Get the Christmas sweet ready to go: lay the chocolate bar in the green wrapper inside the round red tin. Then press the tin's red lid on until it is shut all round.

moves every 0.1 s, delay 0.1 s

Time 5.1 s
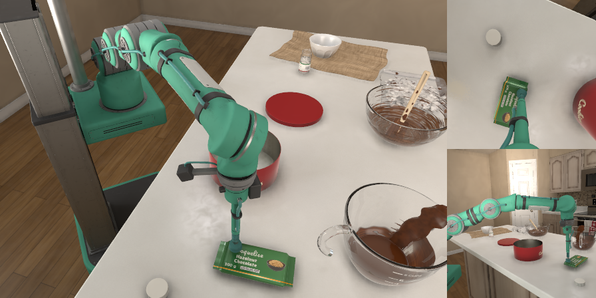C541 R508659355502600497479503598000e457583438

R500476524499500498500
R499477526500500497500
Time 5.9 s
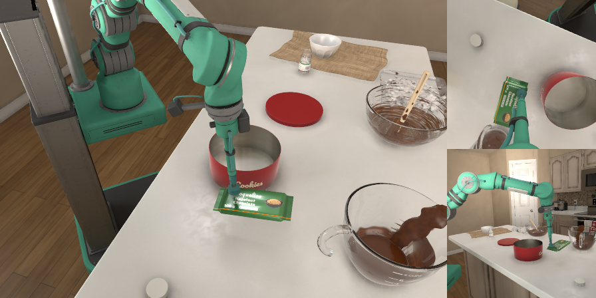C541 R508641380512599494479508597000e447551461

R500484541500500494500
R500485543500500493500
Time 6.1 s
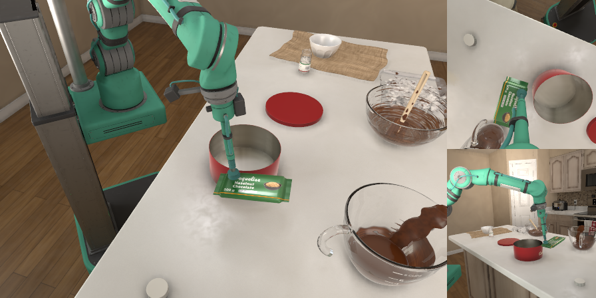C541 R508637388516599493479510597000e443544469

R500486546500500493500
R500489548500499494500
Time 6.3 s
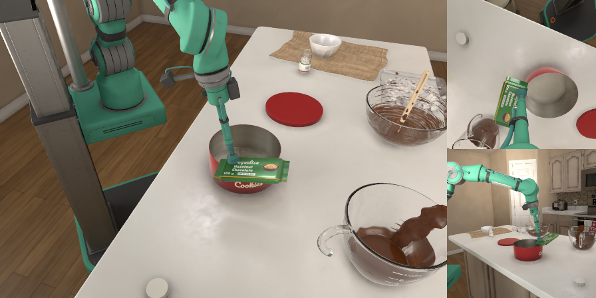C541 R507634398521597493480512597000e438538477

R500492549500499494500
R500496548500500494500
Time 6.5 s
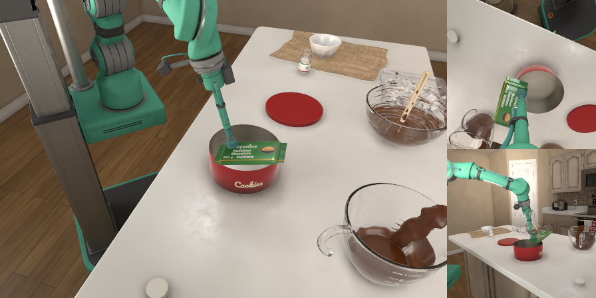C541 R507632409526596492480514597000e433533486

R500500540500500495500
R501505531500499497500
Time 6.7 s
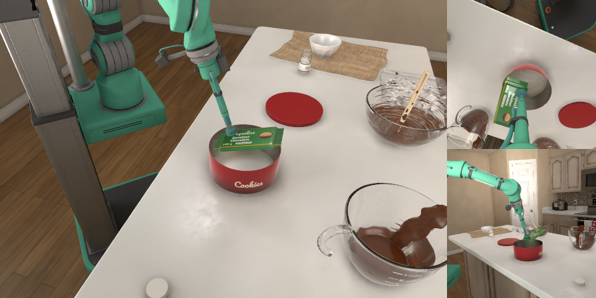C541 R507631419531595491481515597000e427530495

R501506519
R501504509501500499500
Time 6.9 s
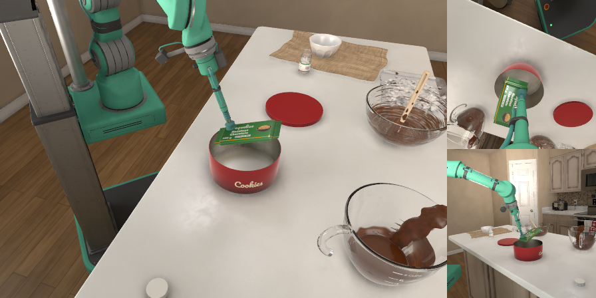C541 R507633425532594491481516597000e424529500

hold
R501501500
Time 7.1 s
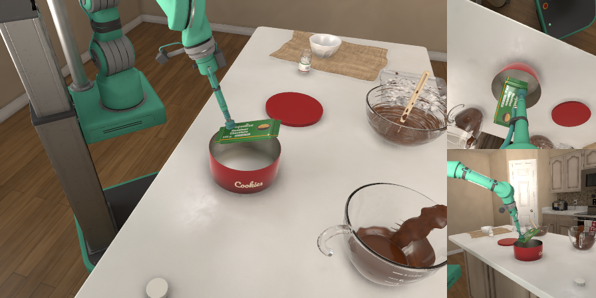C541 R507633427533594491481516597000e423529502

hold
hold
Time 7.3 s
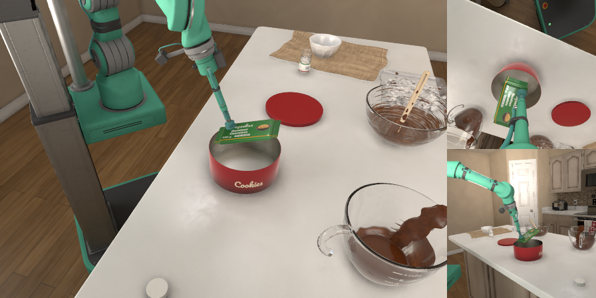C541 R507633427533594492481515597000e423529501

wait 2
R502499499
R503499499
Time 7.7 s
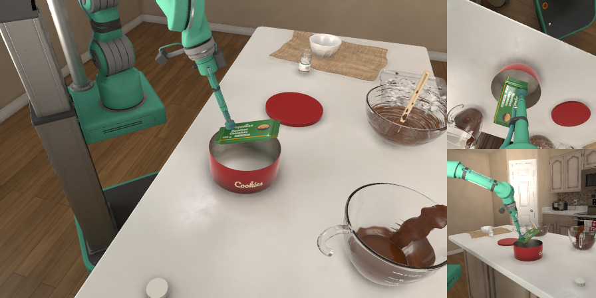C541 R507633427533594491481515597000e423529502

hold
hold
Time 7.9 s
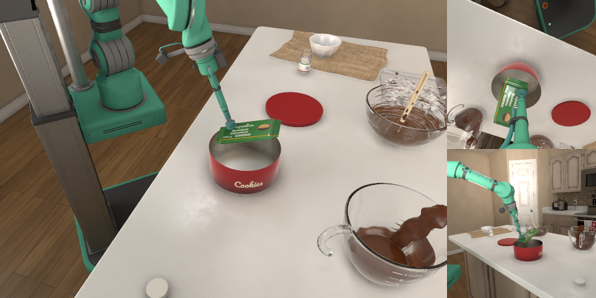C541 R507633427533594491481515597000e423529501

hold
R499509503
R498518505
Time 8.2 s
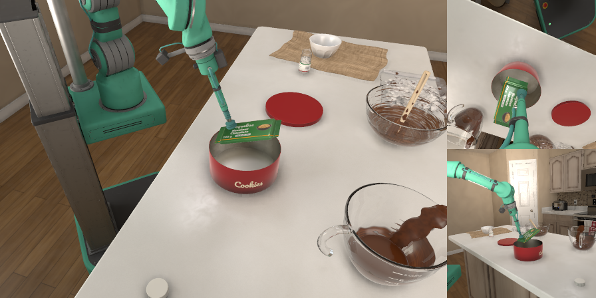C541 R507633427533594491481515597000e423529501

R499525504
R500529502
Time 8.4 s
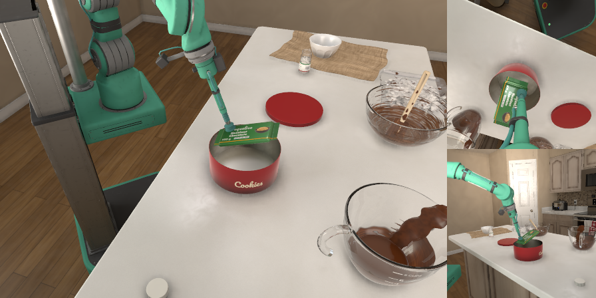C541 R506637428533594492481515597000e423529501

R501533501500500501500
R501533500500500503500
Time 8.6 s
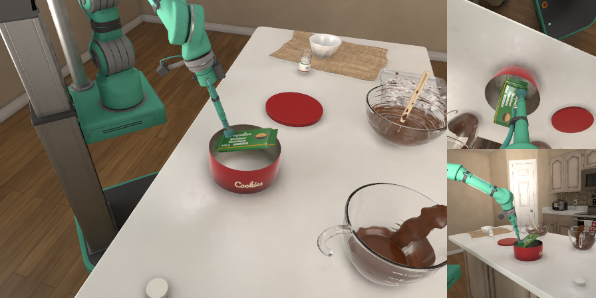C541 R506643428533594492481515597000e425530500

R501529500501500507500
R500523500502500511500
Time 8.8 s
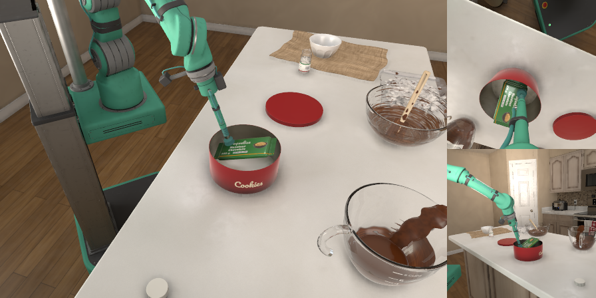C541 R506650429531595492481514597000e427531497

R501517500503500513500
R501514500503500514500
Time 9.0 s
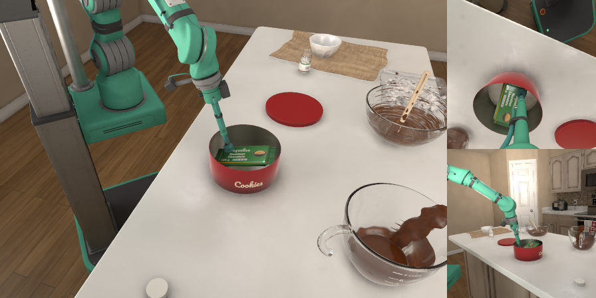C541 R506656429523597494480511597000e432533494

R501510499502500513500
R501507499502500510500
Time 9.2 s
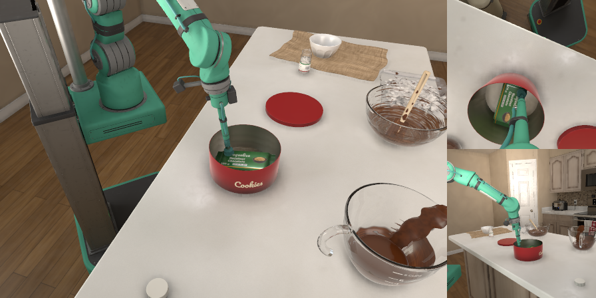C541 R506659429513599496479507598000e437535490

R501506500502500506500
R500505500501500503530
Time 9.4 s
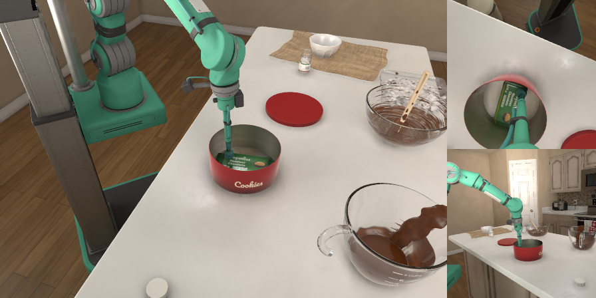C541 R506661429505600498478503598000e441537487

R501502500
hold
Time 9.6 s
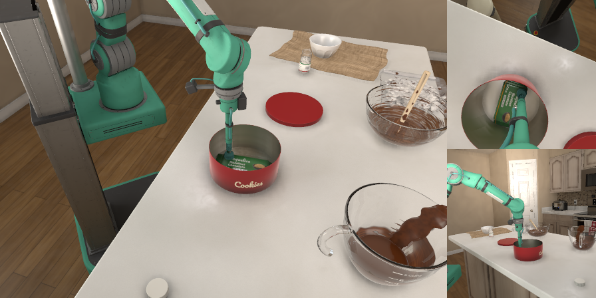C541 R506661429502600498478502598000e443538486

hold
hold
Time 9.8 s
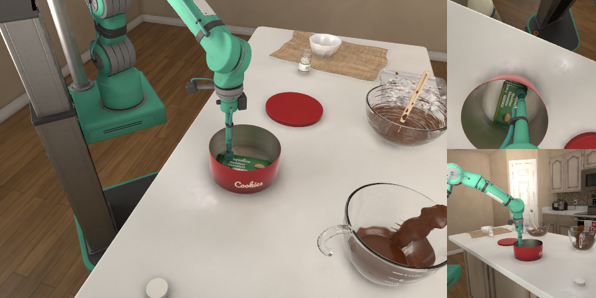C541 R506662429502600498478502598040e443538486

hold
hold
hold
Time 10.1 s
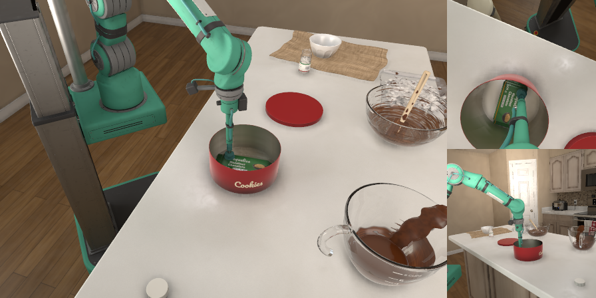C541 R506662428502600499478502598040e443538486

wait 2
R498499501
hold
R499499501
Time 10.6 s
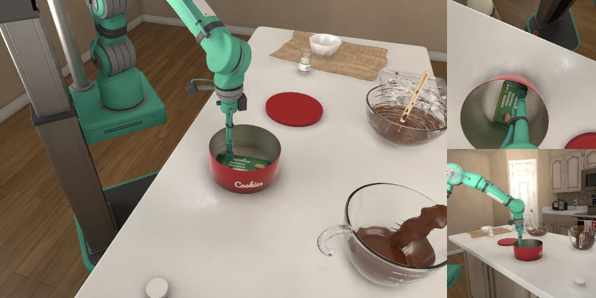C541 R506662429502600499478502598040e443538486

hold
hold
R501495500497500497500
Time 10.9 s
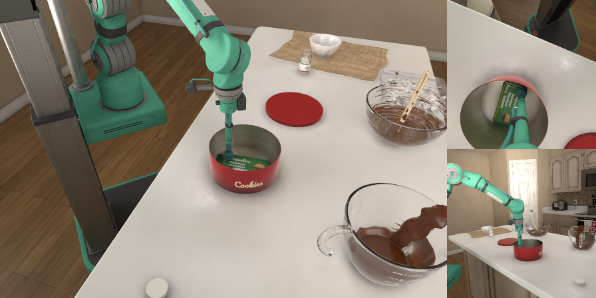C541 R506662429502600499478502598040e443538487

R503490498493500493500
R507480498490500489500
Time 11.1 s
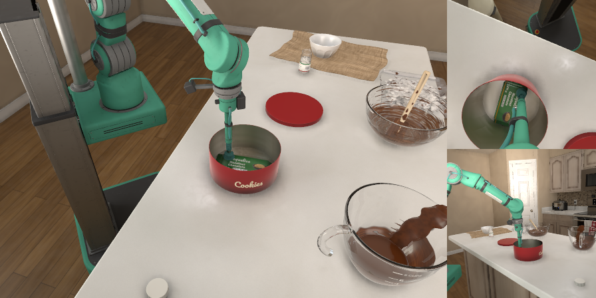C541 R506661428505600495478506597040e442537488

R511473499489500487500
R516467502489500486500
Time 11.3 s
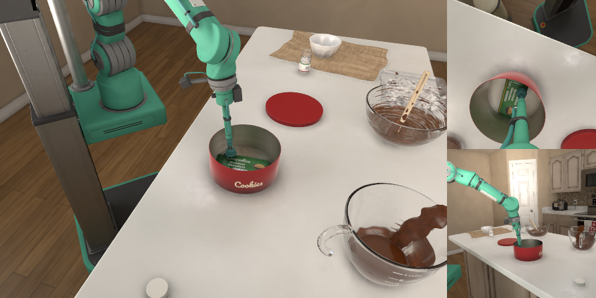C541 R508656428514598488479515597040e437534492

R519466506489500486500
R523468512490500485500
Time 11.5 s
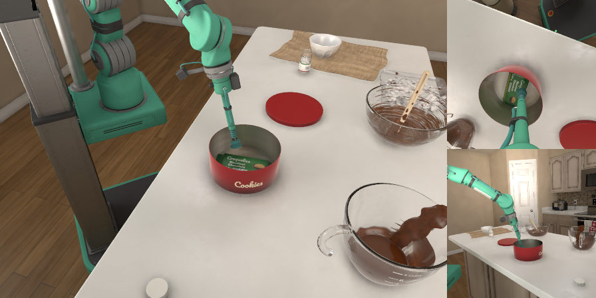C541 R512649428524595479481525595040e431532498

R525471518491499484500
R526476523492499483500
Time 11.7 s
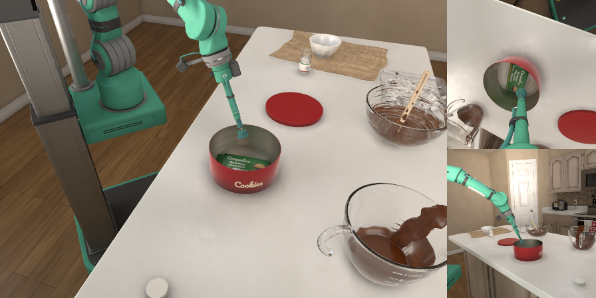C541 R517642431534590472485534593040e425530504

R526481527493499482500
R526487530494498482500
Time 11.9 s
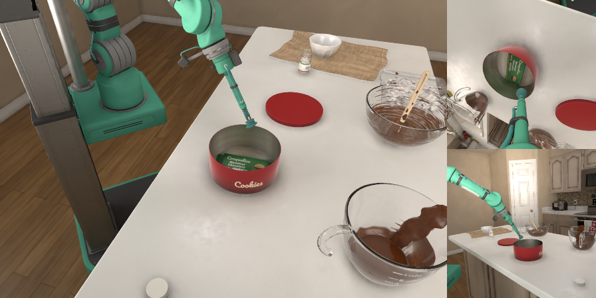C541 R523638437545583467489542590040e420529510

R526491532495497482500
R525494531497497483500
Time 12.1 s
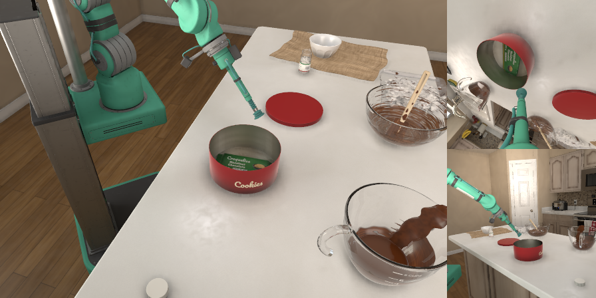C541 R528635443556575464493547588040e415529513

R523496531499497484500
R524499534501497487500
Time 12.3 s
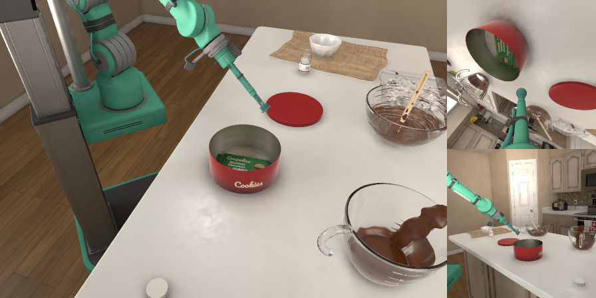C541 R533634449566566464498549587040e413530515

R525501537503496491500
R525504538506496496500
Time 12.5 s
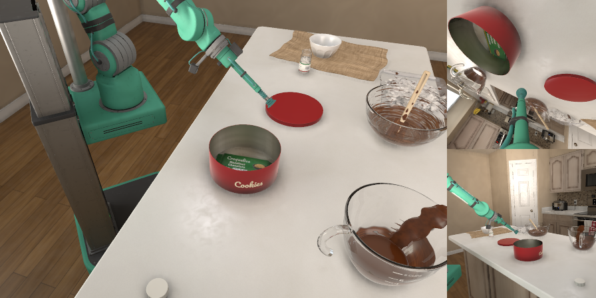C541 R538634456572561466500549587040e413531515

R525505539508496501500
R525508538509497506500
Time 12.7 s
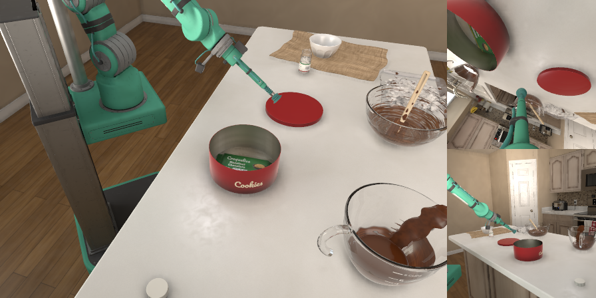C541 R543635464574561471499544590040e414531515

R524509538510497511500
R523511538510497515500
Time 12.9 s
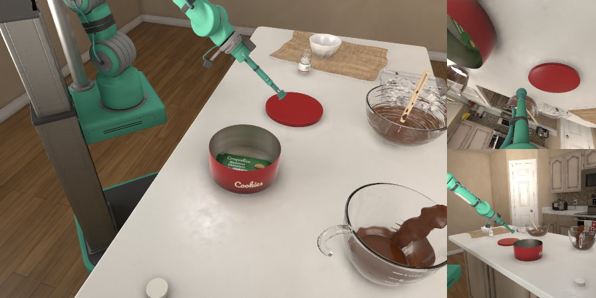C541 R548637471570567477495538592040e418531514

R522513538510498516500
R521517535509498517500
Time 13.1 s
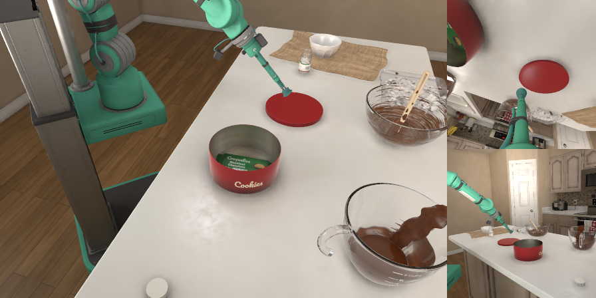C541 R553640479562576483489530595040e424531512

R519519531508498518500
R515519524507499518500
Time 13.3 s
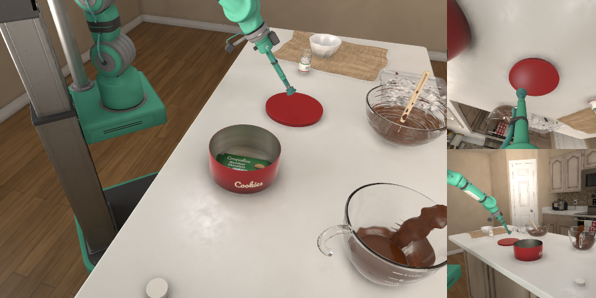C541 R558644486552585488485522596040e433532511

R511518517505499518500
R507513510504499516500
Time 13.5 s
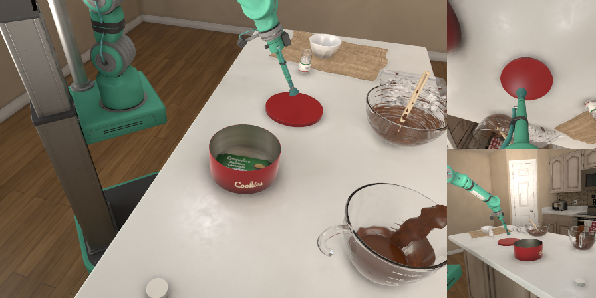C541 R561648491540592493482516597040e443534511

R503507505503500513500
R500502502502500507500
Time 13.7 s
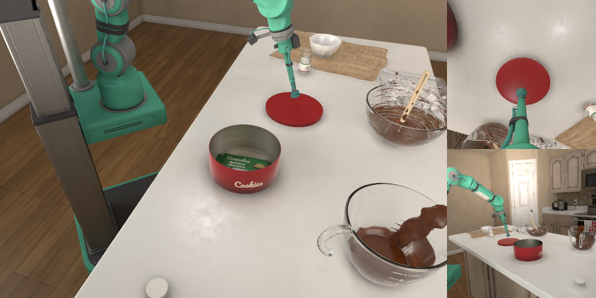C541 R563651493529596495480511597040e452537510

hold
hold
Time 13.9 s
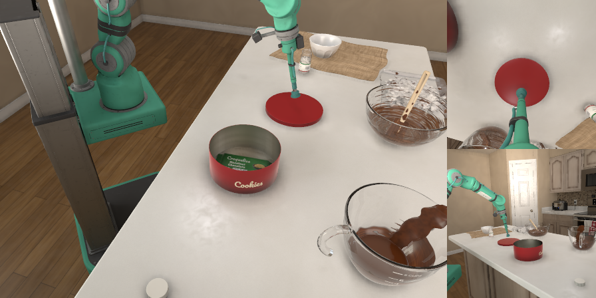C541 R563651493525597496479509597040e456539509

R499499499500500500500
hold
